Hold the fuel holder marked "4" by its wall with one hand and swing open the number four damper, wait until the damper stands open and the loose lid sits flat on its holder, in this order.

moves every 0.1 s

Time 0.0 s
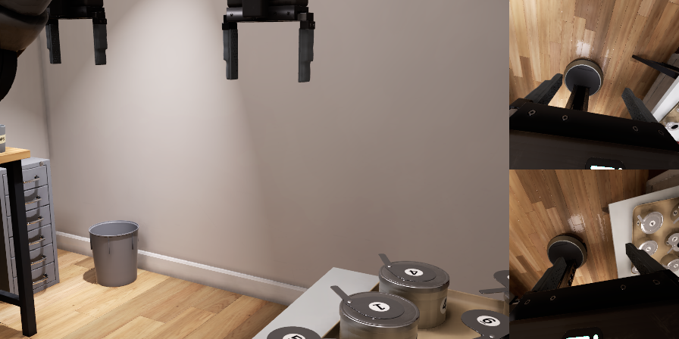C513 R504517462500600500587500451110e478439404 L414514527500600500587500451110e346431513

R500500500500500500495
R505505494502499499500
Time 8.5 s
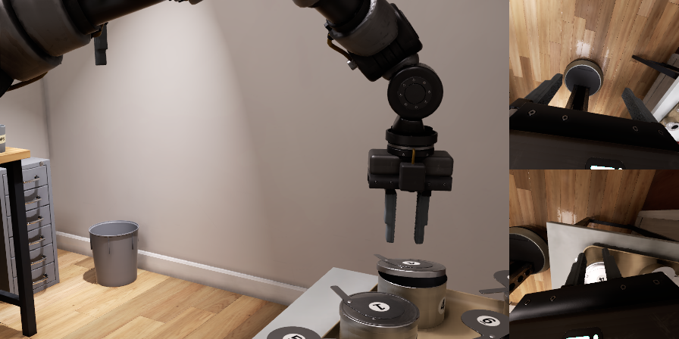C513 R554576446500600502599500487030e503475417 L414514527500600500587500451110e346431513

R501520498
R500513498
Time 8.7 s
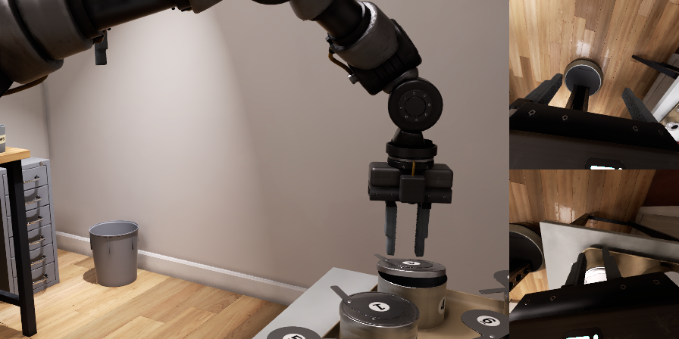C513 R554580445499600499599501487030e503478419 L415514527500600500587500451110e346431513

R500506500
hold
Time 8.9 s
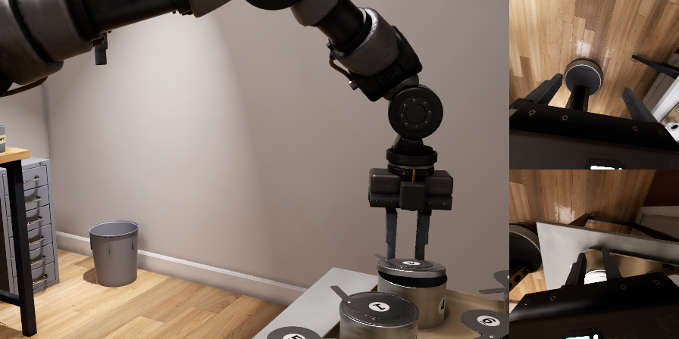C513 R554582445500600500599500487030e504479419 L415514527500600500587500451110e346431513

hold
hold
R500500499
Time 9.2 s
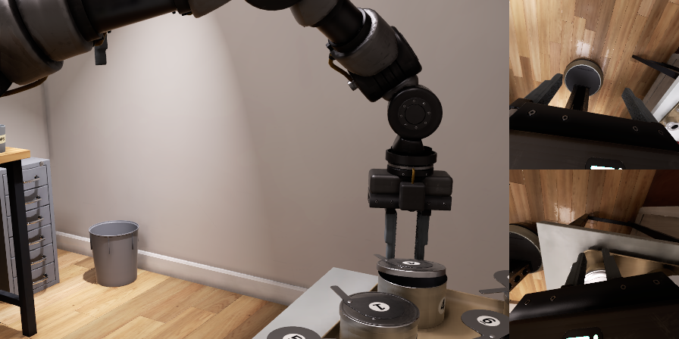C513 R554582445500600500599500487030e504479419 L414514527500600500587500451110e346431513

hold
hold
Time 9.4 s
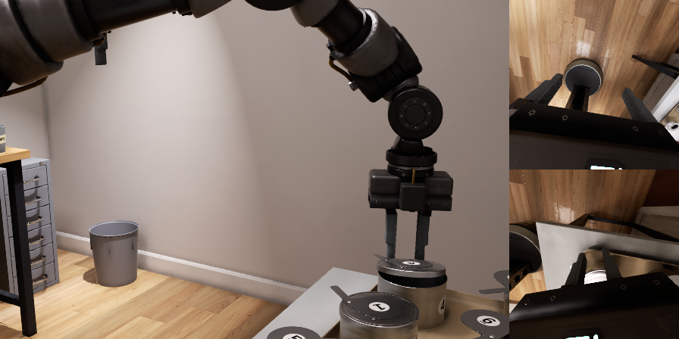C513 R554582445500600500599500487030e504479419 L414514527500600500587500451110e346431513

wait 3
R499500497
R498500493
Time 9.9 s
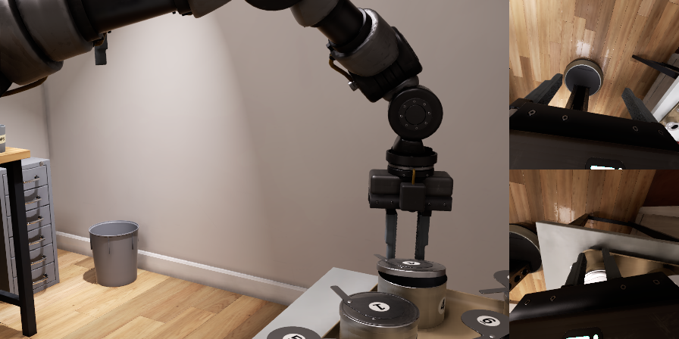C513 R554582445500600500599500487030e504479419 L414514527500600500587500451110e346431513

R498499490
R499498490
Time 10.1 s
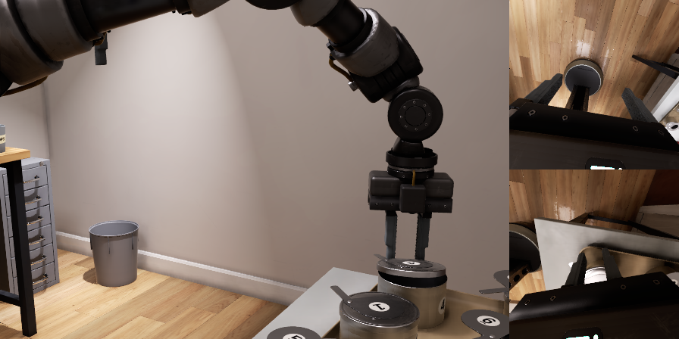C513 R554582443500600500599500487030e504478417 L414514527500600500587500451110e346431513

R499498491
R498498491
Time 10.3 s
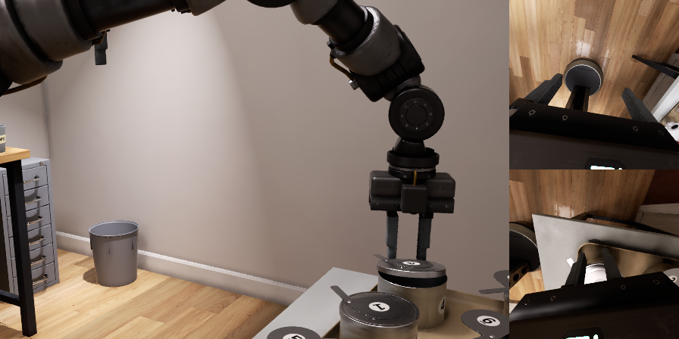C513 R554582441500600500599500487030e504478416 L414514527500600500587500451110e346431513

R498498492
R499498492
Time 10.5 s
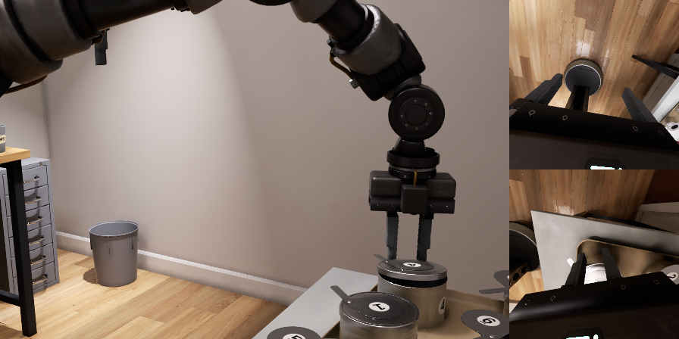C513 R554581439500600500599500487030e503478414 L414514527500600500587500451110e346431513

R499498493
R499498495
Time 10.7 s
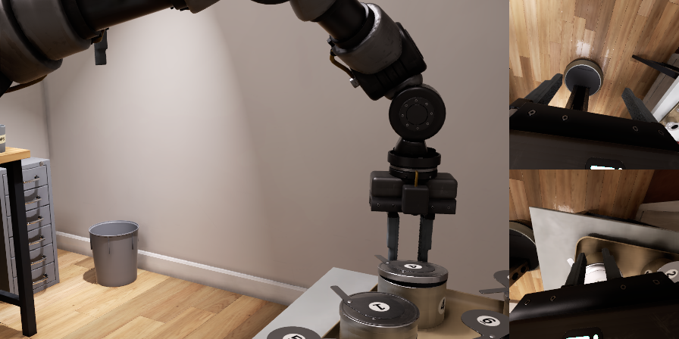C513 R554581438500600500599500487030e503477413 L414514527500600500587500451110e346431513

R499499496
R499499496
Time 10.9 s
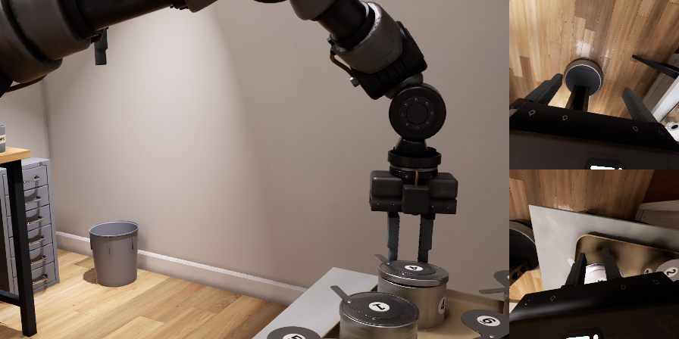C513 R553581437500600500599500487030e503477412 L414514527500600500587500451110e346431513

hold
hold
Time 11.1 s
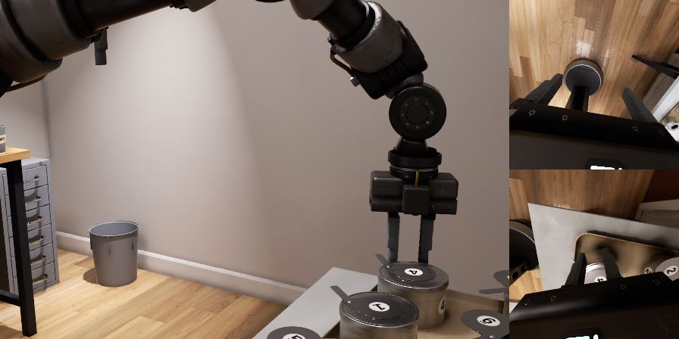C513 R553581437500600500599500487030e503477411 L414514527500600500587500451110e346431513

hold
R500499502
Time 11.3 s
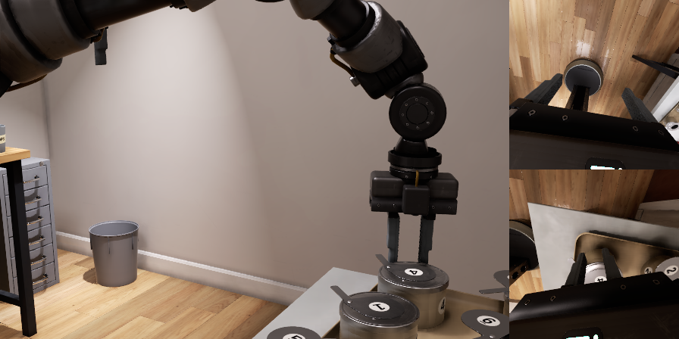C513 R553581437500600500599500487030e503477411 L414514527500600500587500451110e346431513

R500496504
R500486504
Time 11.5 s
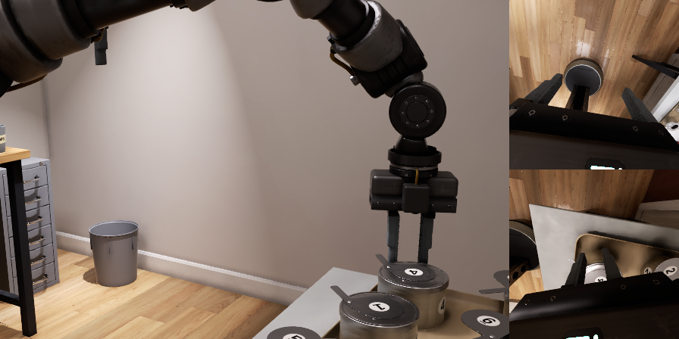C513 R553580437500600500599500487030e503477412 L415514527500600500587500451110e346431513

R500476502502501499540
R500468499507502498540
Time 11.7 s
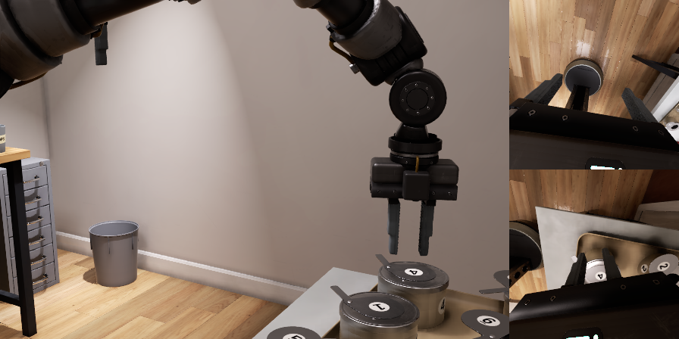C513 R553576438500600501599500487030e502474411 L415514527500600500587500451110e346431513

R499468494512503497540
R497477484516503497540e487494441
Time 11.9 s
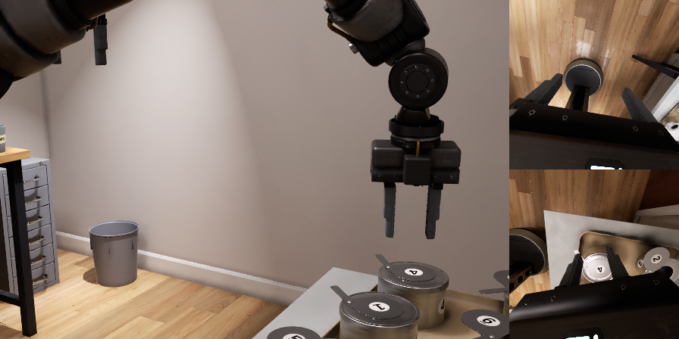C513 R553569437502600508599499485043e500471403 L414514527500600500587500451110e346431513

R495488476518503497540e483500434
R494497471519503496540e480503436
